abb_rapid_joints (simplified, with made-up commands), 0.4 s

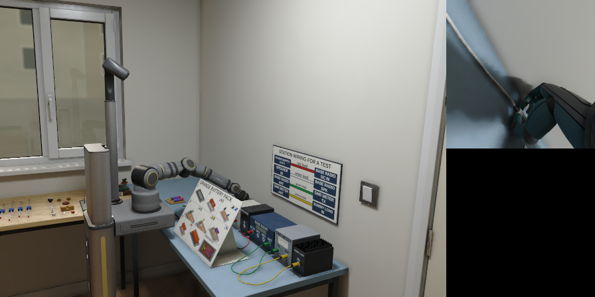R joints -26 84 -40 50 34 12 -4, 715 42 -1, 14 -26 -96, 99 5 14, 2, tips 14 27 89, 15 48 91, 5 36 59. Torso joints 586. Base. Camera -392 -1674 760, 45 87 -18, 89 -46 2
MoveAbsJ [-25.6,83.9,-40.0,50.3,34.3,12.2,-4.4], v10, fine, tool0;
g_MoveTo 2.0;
Set_thumb [14.4,27.5,89.5];
Set_index [15.5,47.8,91.2];
Set_middle [5.4,36.4,58.9];
Set_torso [585.6];
Set_base [0.0,0.0,0.0];

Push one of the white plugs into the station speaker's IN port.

MoveAbsJ [-28.2,75.6,-38.0,59.0,33.2,11.7,-7.7], v100, fine, tool0;
g_MoveTo 0.0;
Set_thumb [15.5,30.6,89.0];
Set_index [16.6,43.8,89.8];
Set_middle [5.4,36.4,54.6];
Set_base [0.0,0.1,0.0];
